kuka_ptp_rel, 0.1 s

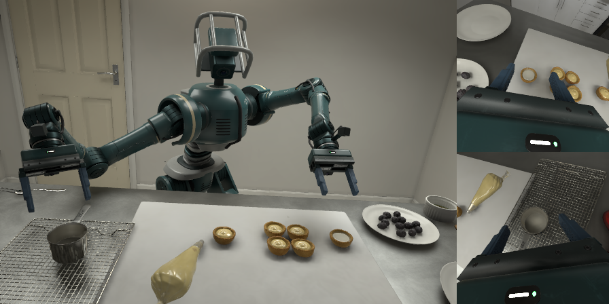R joints -28 63 85 88 -105 96 -24, 279 -706 1038, 70 -14 -70, -17 -98 2, 100. L joints 114 -3 -120 64 -97 20 49, 654 -154 1035, 67 -56 -48, -64 -76 0, 72. Torso joints 311. Camera 968 -914 1418, -64 68 -36, 71 70 6

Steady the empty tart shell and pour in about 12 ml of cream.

R: PTP_REL {A1 0.08, A2 1.35, A3 2.02, A4 -0.57, A5 -0.10, A6 2.21, A7 0.22}
L: PTP_REL {A1 0.61, A2 0.44, A3 0.22, A4 0.80, A5 0.00, A6 0.33, A7 0.22}
